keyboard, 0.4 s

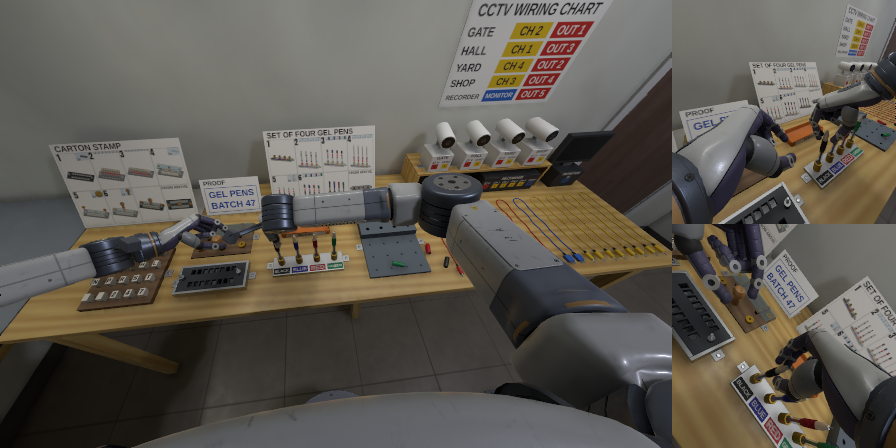R -177 520 394, 1 100 0, -50 1 86, 17, tips 15 31 124, 24 63 125, 6 63 125, -10 40 66, -21 39 59. L -305 482 372, 72 68 12, -13 30 -94, 10, tips 15 -29 124, 15 -64 125, 7 -44 74, -10 -40 66, -21 -39 60. Base. Head -7 49. Camera 657, 0 75 66, 100 0 0

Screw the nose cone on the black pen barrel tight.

R> w1 q36
